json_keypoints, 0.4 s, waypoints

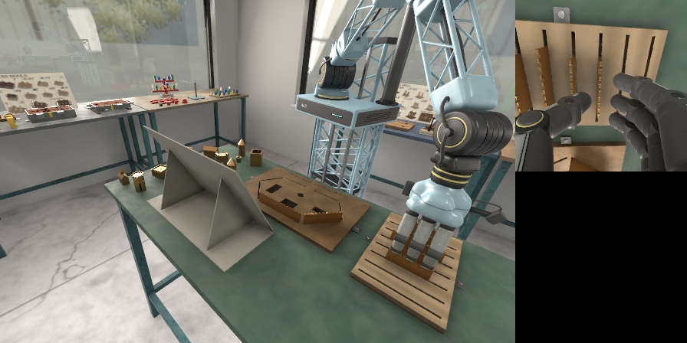R 419 649 83, 6 2 -100, 96 28 6, 25, tips 0 -25 176, 30 23 178, 0 23 179, -30 23 178. Base. Camera 948 793 483, -46 -75 -47, -86 51 3
{"arm": {"points": [411.8, 647.1, 202.5, 397.7, 643.0, 81.3, 440.8, 655.7, 84.2], "thumb": [0.0, -25.3, 175.6], "index": [30.3, 23.5, 177.8], "middle": [0.0, 23.0, 178.5], "ring": [-30.3, 22.9, 178.3]}, "base": [0.0, 0.0, 0.000]}

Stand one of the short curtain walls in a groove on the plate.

{"arm": {"points": [411.8, 647.7, 176.3, 403.0, 645.3, 55.4, 435.6, 654.6, 57.6], "thumb": [0.0, -21.3, 175.7], "index": [30.3, 19.5, 177.8], "middle": [0.0, 16.0, 178.0], "ring": [-30.3, 17.9, 177.3]}, "base": [0.2, 0.0, 0.000]}
